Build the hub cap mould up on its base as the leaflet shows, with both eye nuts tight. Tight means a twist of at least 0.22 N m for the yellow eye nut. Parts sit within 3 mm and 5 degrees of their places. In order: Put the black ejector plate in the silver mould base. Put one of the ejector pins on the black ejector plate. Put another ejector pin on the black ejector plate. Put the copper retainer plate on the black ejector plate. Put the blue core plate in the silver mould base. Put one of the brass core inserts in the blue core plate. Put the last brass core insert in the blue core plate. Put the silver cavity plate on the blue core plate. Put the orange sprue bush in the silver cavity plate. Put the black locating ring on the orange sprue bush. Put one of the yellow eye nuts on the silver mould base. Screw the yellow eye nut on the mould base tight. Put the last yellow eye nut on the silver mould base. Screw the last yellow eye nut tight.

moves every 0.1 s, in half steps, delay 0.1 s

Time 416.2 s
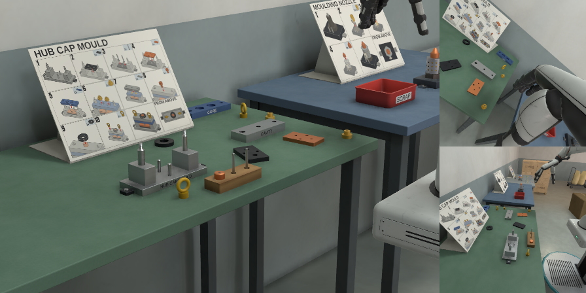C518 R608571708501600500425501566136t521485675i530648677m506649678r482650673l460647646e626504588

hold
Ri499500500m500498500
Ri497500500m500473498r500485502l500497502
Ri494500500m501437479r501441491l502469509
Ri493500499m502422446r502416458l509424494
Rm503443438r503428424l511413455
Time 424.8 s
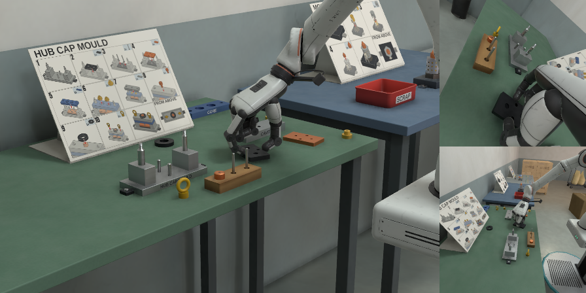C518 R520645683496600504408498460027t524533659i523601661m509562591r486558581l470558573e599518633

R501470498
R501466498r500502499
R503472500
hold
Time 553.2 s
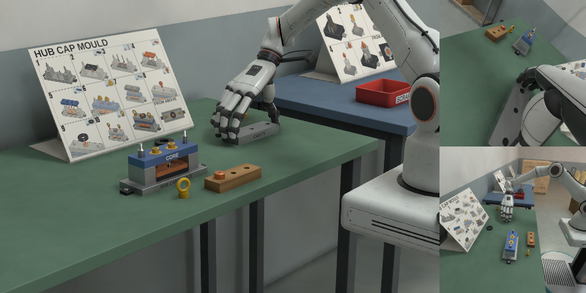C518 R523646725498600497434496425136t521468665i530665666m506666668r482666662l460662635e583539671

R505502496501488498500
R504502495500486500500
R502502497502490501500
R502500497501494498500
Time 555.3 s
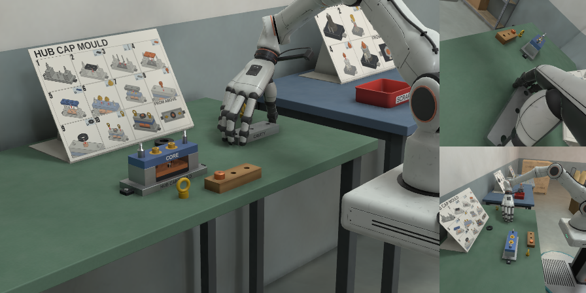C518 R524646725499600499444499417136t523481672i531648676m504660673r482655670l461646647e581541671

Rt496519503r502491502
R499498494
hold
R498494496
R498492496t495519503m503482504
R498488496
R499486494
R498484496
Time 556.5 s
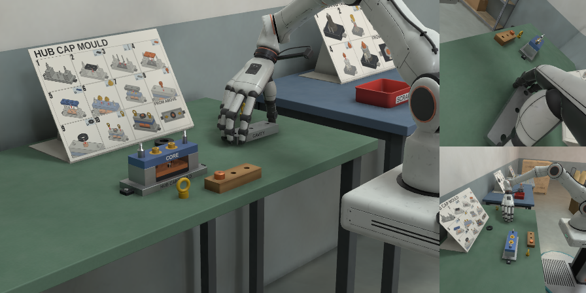C518 R524644724499600498444498417136t523482673i531648675m505661674r482657670l461646647e582540671

hold
R501478498
R500480500500500503500
hold
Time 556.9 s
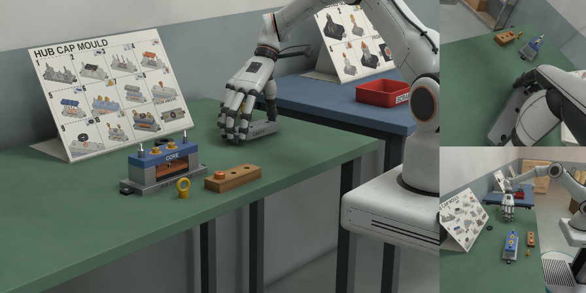C518 R524643724499600498444498418136t522482673i531648676m505661674r482657670l461646647e582540670

hold
R500486497i496499500
R500482497
R501478498
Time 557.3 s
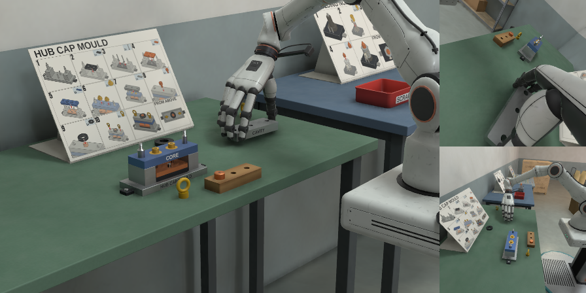C518 R524642724499600498444497418136t522482673i531648676m505661674r482657670l461646647e582540670

R501476498t492516501m504479503r503486504
R501472498
R501472498
R501472498i496500499r503484504
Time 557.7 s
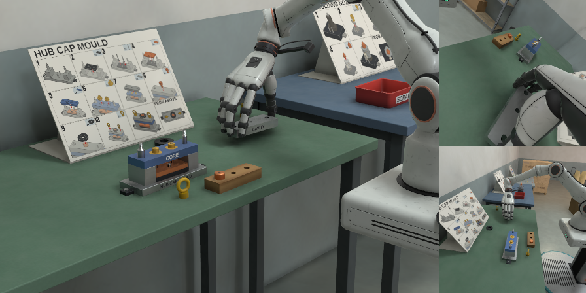C518 R524640724498600498444497418136t521482673i531648676m505661674r482657670l461646647e582539670

R501474498
R501476498
R501482498
R501486498
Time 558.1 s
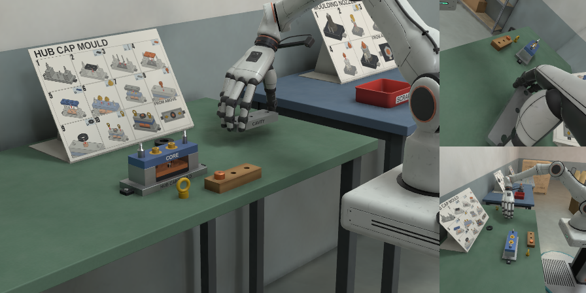C518 R524636724498600498444497418136t521482673i531648675m505661674r482657670l461646647e583537669

hold
hold
R501484498t492515501i496499500m505479503r503483504
R500476497
R499466494
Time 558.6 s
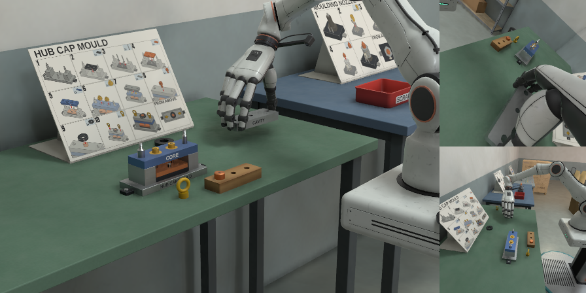C518 R524636724499600498444497418136t521482673i531648675m505661674r482657670l461646647e583537669

R497458490
R489452479
R477452464
R466456449
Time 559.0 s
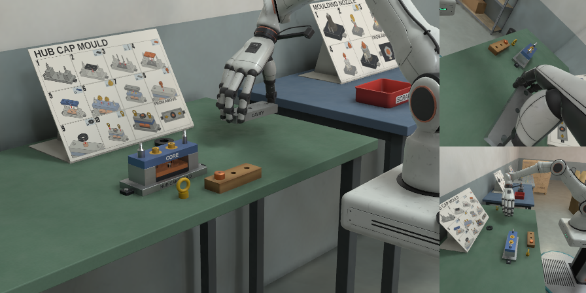C518 R523629722498600498443497418136t521482673i531648675m505661674r482656670l461646647e583534666

R461462439
R458466434
R457470431
R457472431
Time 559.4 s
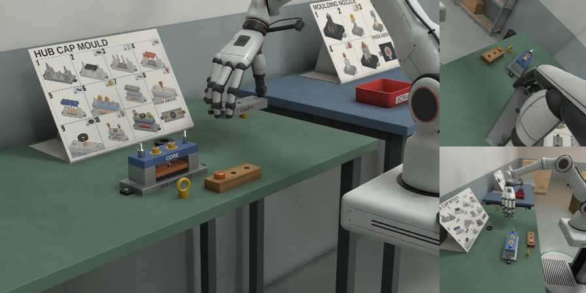C518 R514623710499600498443498418136t521482673i531648675m505661674r482656670l461646647e582527658

R456472433500498503500
R454472432
R456474430
R457476431
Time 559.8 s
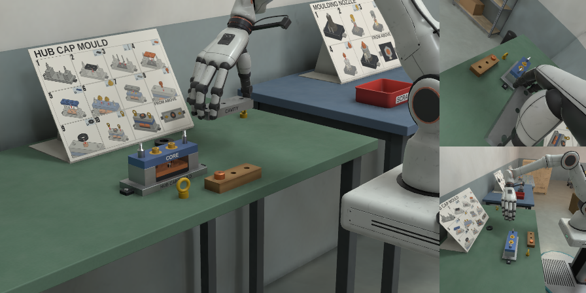C518 R504619695499600499444498417136t521482673i531648675m505661674r482656670l461646647e580522649

R456476430m505478503
R456476430498498503500
R457478431
R456478433
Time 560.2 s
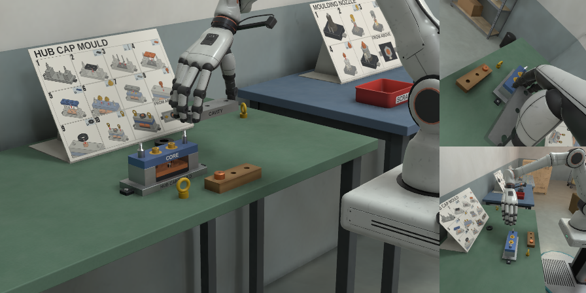C518 R494617679499600498444498417136t521482673i531648675m506661674r482656670l461646647e578519642

R454478432
R454478432
R457478431500498503500
R458482434
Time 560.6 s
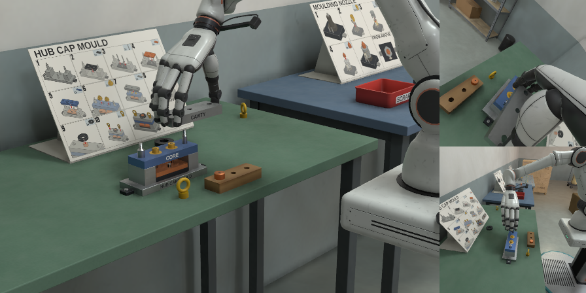C518 R484614664499600498445498417136t521482673i531648675m506661674r482656670l461646647e576517636

R458484437
R463488443
R470492451
R477500464t492514501r502483504
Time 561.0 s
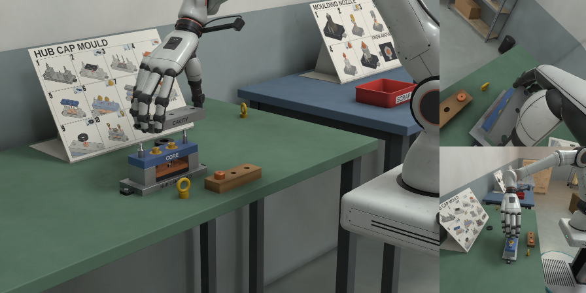C518 R474613650500600499445499416136t521482673i531648675m506661674r482656670l461646647e573517631

R487506477
R495508491
R501502498
hold
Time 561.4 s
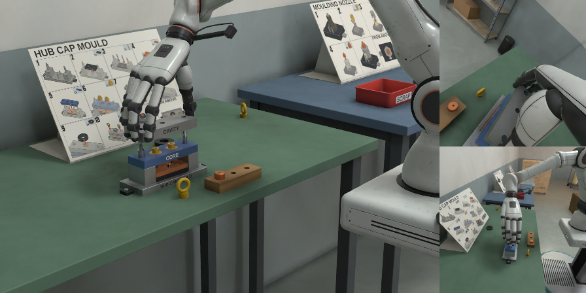C518 R470617644499600498445498416136t521482672i531648675m506661674r482656670l461646647e571518629

hold
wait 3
Rt493514501m505477504
R503488502
hold
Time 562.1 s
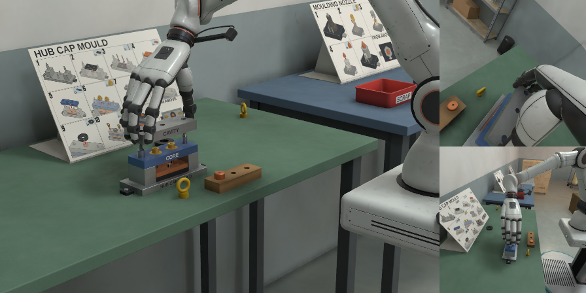C518 R471617644499600498445498416136t521481672i531648675m506661674r482656670l461646647e571518629

hold
R504488501t495510501i496502500m504484503r502489503
Rt496507500i496503499m503486502r501490503
Rt496505500i497504499m503487502r501491503
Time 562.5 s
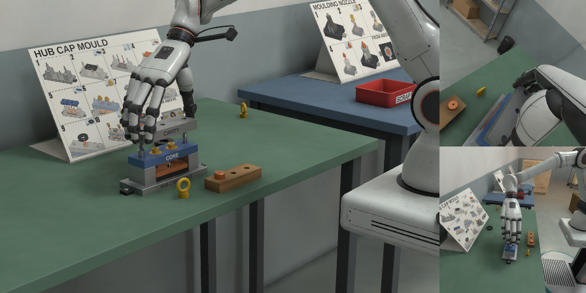C518 R471617644499600498445498416136t521481672i531648676m506660674r482656670l461646647e571518630

R503490500t496515502i496500500m503480503r502487504
Rt496517503i498497501m502481503
R504506501t504518504i501487504m497496501r499499500
Rt504516505i502485506m497498502
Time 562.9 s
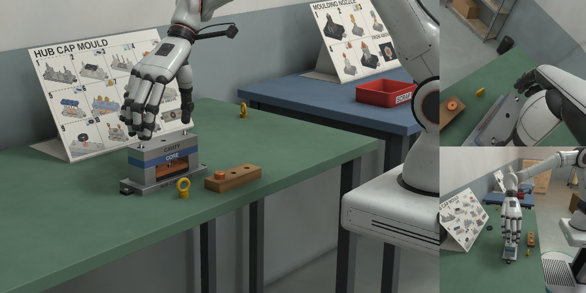C518 R471616644498600498445498416129t517495674i528648676m509642677r484644674l461646647e571518629

Rt504517506
hold
Rt501507502
Rt501504501
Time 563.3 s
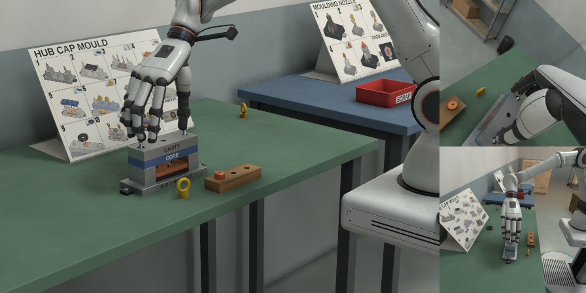C518 R471617644498600498445498416104t521512680i530634681m506641679r482646673l461646647e571518630

Rt500472495i500514496m500507499r500502500l500501500
Rt500463492i500516496m500509499r500504499l500502499
Rt500469493
Rt500491497
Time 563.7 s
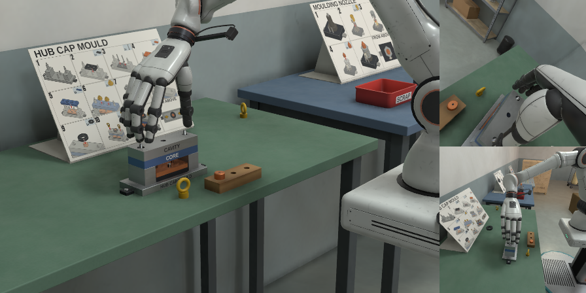C518 R471617644498600498445498416136t522485675i530648677m506648678r482649673l460647646e571518630

Rt500502501
R506490499
R506482499
R504478501
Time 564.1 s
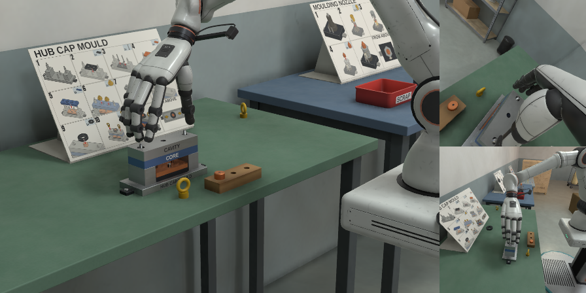C518 R471616644498600498445498416136t522483675i530647677m506650678r482650672l460648645e571518629

R502482501
R503488500
R503494500
hold
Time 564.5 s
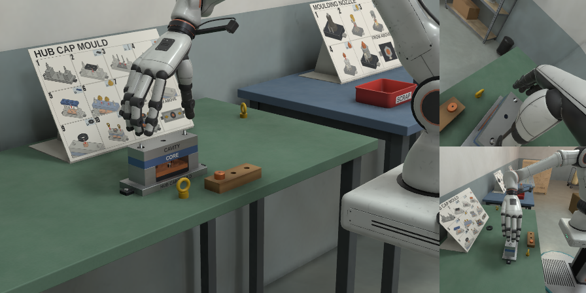C518 R471613644498600498445498416136t521483675i530647677m506650678r482650672l460648645e572517629

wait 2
Ri498502499m500482499r500493501l500499501
Ri495501499m500444485r500457498l501478508
Rt500501500i493501499m502420452r502415466l506435502
Rm503435432r503420435l510412467
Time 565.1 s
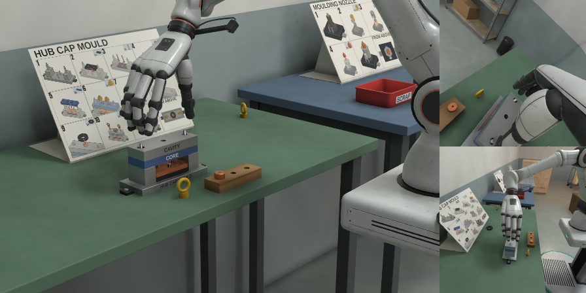C518 R471613644498600498445498416131t522484675i527646678m506627676r482637673l461642648e572517629

Ri497504498m503469445r503453431l508433435
Rr501488460l503473440
Ri499503499m500499493r501498488l500497472
Rr500500497l500502493
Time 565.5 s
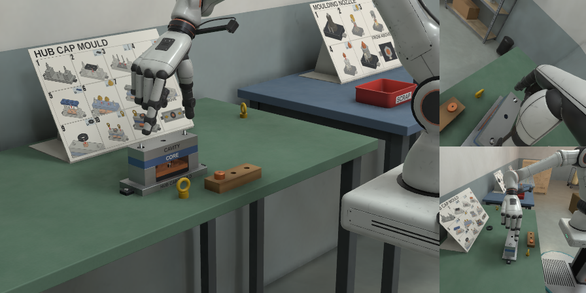C518 R471613644498600498445498416097t522485675i522644678m509562607r485557602l470553594e572517629

Rm500500499r501500497l501501496
hold
Rt500502501i500499500r500501495
R507500498500504500500t500512502i500494502
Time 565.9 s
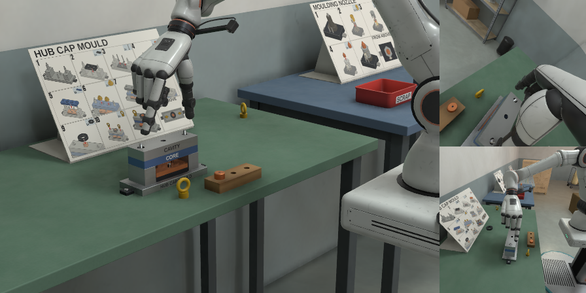C518 R471613644498600498445498416099t522485675i521648676m509562606r486556598l470555585e572517629

R515506494500506500500t500517502i500489502
R527512488500514500500i500485501
R538518484499522502500t500509499i500488500
R548522481499530502500t500509499i500491499
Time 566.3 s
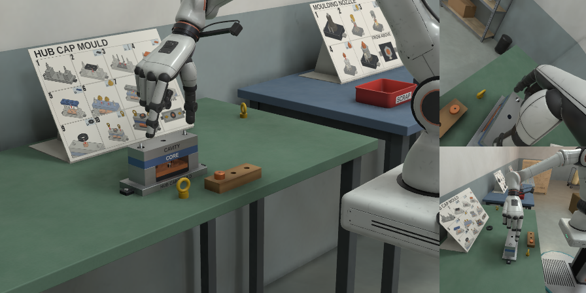C518 R473615643498600498441498420078t522500677i521636679m509562606r486557595l470555584e575515627

R549526480500536500500t500511500i500489500
R549526480500538500500t500513500i500488500
R547524478499538502500t500512500i500487500
R547524478499538502500t500509496i500488494
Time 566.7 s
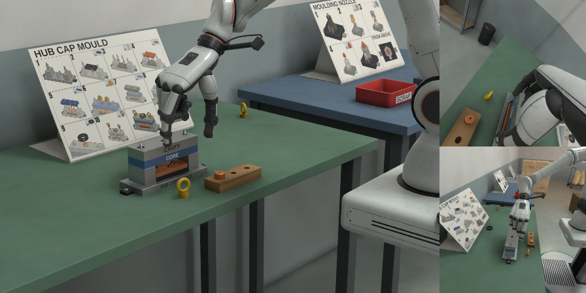C518 R483621639498600498422497438058t522512677i522622678m509562606r486557595l470555584e588509621

R550526478500538500500t500508493i500488488
R546524480502532501500t500509486i501488480
R542522482502526501500t501508485i502489484
R532518485500518500500t500502493i502490491
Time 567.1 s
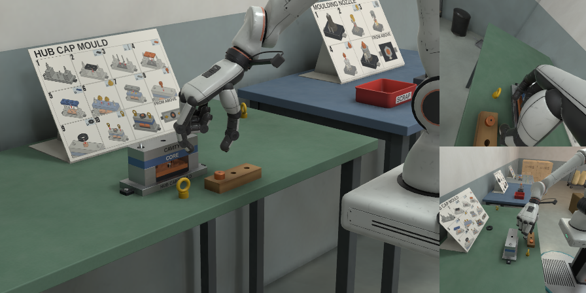C518 R494627634496600498407496463037t522525669i522605665m509562606r486557595l470555584e600505613

R523512490500512500500t501505491i501492498
R514506495t502509494i501496500
Rt500503498i500499499r500500499
R502498501500500500500t500506498i501494497m500500497r500500496l500501498
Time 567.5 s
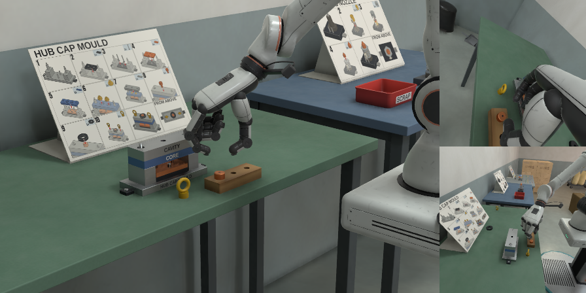C518 R499630632496600498404496473024t523533656i524594657m509562605r486557595l470555584e605504610

Rt500500499i500498500m500500501r500500499l501500500
Rt501506498m500500501l500500501
Rt501503498i501496500m500500501r500500501l501500500
Rt501509497i502490496m500500495r500500496l500500497
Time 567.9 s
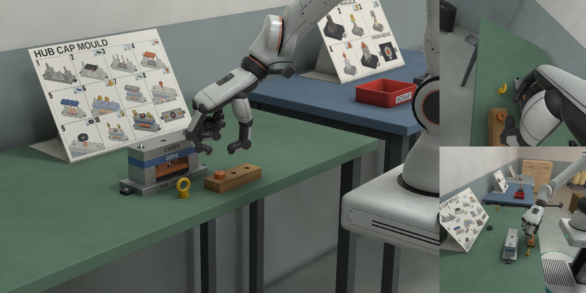C518 R499630632496600498404496473018t524537655i524592656m509562605r486557593l470555584e605504610

R500500500t500499500i500499500m500501500r500500501l500500501
Rt500500501i499505501m500500502r500500501l500500501
Rm500500503
Ri499503501m500500501
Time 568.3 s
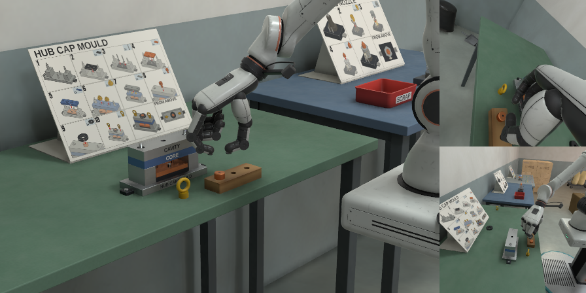C518 R499630632496600498404496473014t524541654i525589656m509562604r486557593l470555584e605504610

hold
R503500500
R502508501
R503518502
R505532504
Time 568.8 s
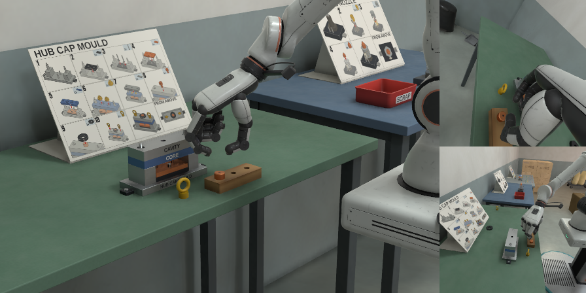C518 R499631632496600498404496473015t524541654i524593657m509562605r486557594l470556584e604504611

R505540504
R503540502
R502532501502500501500
R502522501
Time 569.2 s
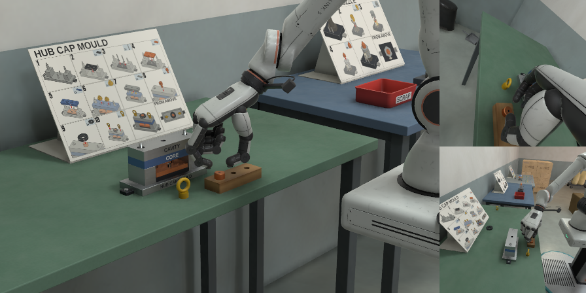C518 R499639632496600498404496472015t524541654i524593657m509562605r486557594l470556584e599505614

R502512501
hold
hold
Rt500501500i500499500
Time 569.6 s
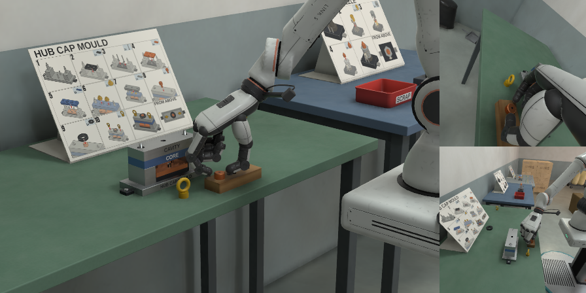C518 R499642633496600499404496472015t524541654i524593657m509562605r486557594l470556584e596506615

Rt500506500i500495500
hold
Rt500504500i500495500
Ri501495500
